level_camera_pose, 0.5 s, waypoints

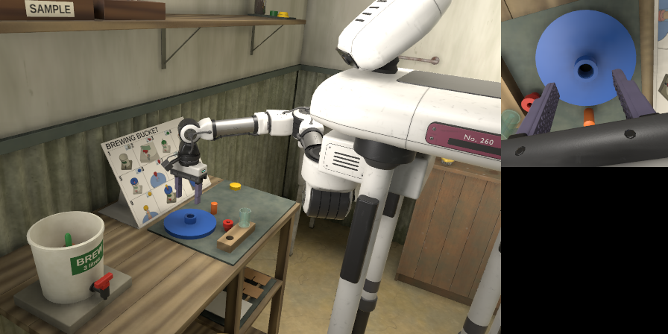R -156 601 1128, 0 100 -1, -88 0 48, 64. Base. Camera 722, 3 39 92, 100 -8 0
R461650532500600499412500548064 B500500500

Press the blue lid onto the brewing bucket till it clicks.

R463658535500600499412500548064
